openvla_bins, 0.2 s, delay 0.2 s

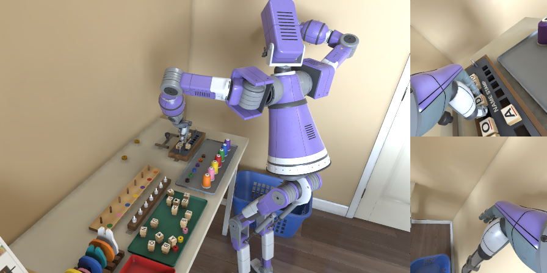R 385 -461 1822, -8 87 49, -59 -43 68, 96, tips 15 -12 123, 21 106 124, 4 106 125, -13 107 122. L -115 16 1707, -8 87 48, -32 44 -84, 12, tips 16 -27 124, 16 -63 126, 7 -45 62, -10 -43 55. Base. Camera 893, 8 -87 -48

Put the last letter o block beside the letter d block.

128 128 128 128 128 128 255 128 128 128 128 128 128 128 128 128 128 128 128 129 114 110 129 122 125 70 128 131 128 128 125 128 128 129 131 128 130 132 128 128 128
